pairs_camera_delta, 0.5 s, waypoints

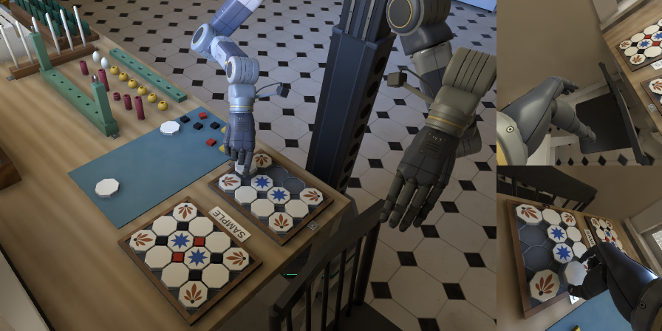R -7 -5 1010, -4 72 70, 0 70 -72, 34, tips 15 13 125, 15 79 125, 7 45 63, -10 42 56, -22 42 51. L 271 57 692, -4 72 69, 56 -56 61, 96, tips 15 12 123, 21 -106 124, 4 -106 125, -13 -107 122, -28 -104 102. Base. Camera 741, 4 -72 -69

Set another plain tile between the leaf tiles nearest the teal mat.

R: position x=+2 y=+4 z=+5 rotation rx=+0.1 ry=+0.0 rz=-0.1 grip=-16 thumb thumb_x=+0 thumb_y=+12 thumb_z=-1 index index_x=+1 index_y=-12 index_z=-1 middle middle_x=+0 middle_y=-1 middle_z=+0 ring ring_x=+0 ring_y=+0 ring_z=+0 little little_x=+1 little_y=-1 little_z=+1 | L: position x=-1 y=-1 z=+0 rotation rx=-0.1 ry=+0.5 rz=+0.2 | base forward=+0 left=+0 turn_left=+0.0
